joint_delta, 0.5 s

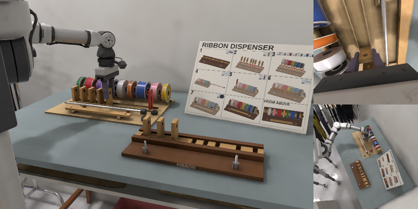R joints -62 96 100 88 84 81 57, 776 177 57, 0 0 -100, -99 -13 0, 36. Torso joints 607. Base. Camera -62 -500 383, 83 45 -33, 47 -88 -2

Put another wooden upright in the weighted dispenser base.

R493558433540447561464494 B500500500
